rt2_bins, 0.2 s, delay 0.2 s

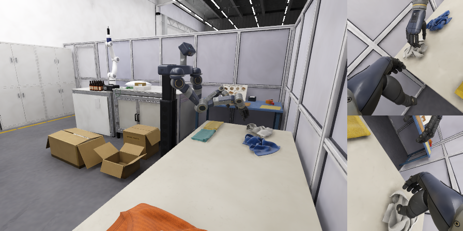R 586 114 906, 36 5 -93, -12 99 1, 45, tips 15 18 124, 21 77 125, 4 79 125, -13 80 122, -27 82 109. L 444 306 948, 23 -11 -97, -87 41 -26, 83, tips 15 2 124, 21 -96 125, 4 -96 125, -12 -97 122, -28 -97 106. Base. Camera 762 -1580 1346, -45 86 -25, 89 46 1

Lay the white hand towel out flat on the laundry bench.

0 133 136 119 127 124 141 122 128 128 128 128 128 128 128 128 128 128 128 128 128 128 128 128 128 128 128 128 128 35 128 128 128 128 128 128 128 128 128 128 128 128 128 128 128 128 128 128
